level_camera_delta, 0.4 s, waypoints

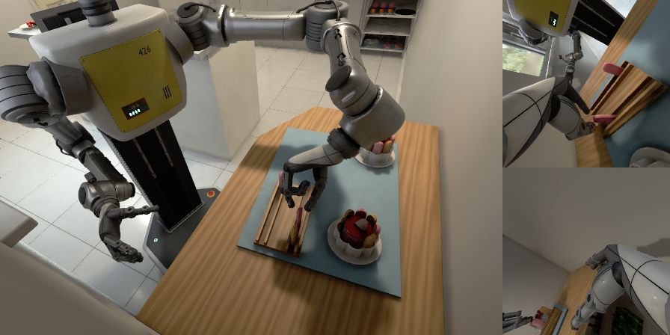R -309 515 310, 99 -4 -12, -11 6 -99, 104, tips 9 -10 133, 25 112 135, 7 113 135, -11 113 131. L 66 461 323, -16 86 -48, 95 0 -31, 9, tips 16 -33 134, 17 -68 136, 7 -47 80, -11 -43 71. Base. Camera 1420, -7 72 69, 100 9 0

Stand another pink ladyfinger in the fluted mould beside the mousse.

R500500500 L500508500501502500501t501500500i500500500m500500500r500500500 B500500500
